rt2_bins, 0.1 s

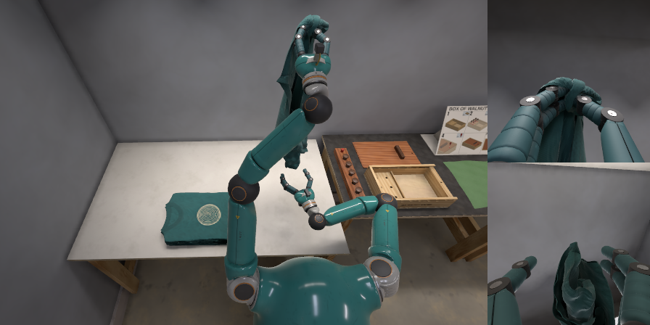R 535 -14 287, 95 29 13, -29 96 0, 98, tips 0 -58 146, 12 57 147, -12 57 147. L 536 38 922, 90 -1 43, -2 -100 0, 0, tips 0 9 145, 12 -6 148, -12 -4 147. Base. Camera -168 229 1201, 65 -1 -76, -2 -100 -1

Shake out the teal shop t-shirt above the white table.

0 133 131 131 129 126 126 101 128 128 128 128 127 128 128 127 128 128 128 128 128 128 128 254 128 128 128 128 128 128 128 128 128 128 128 128
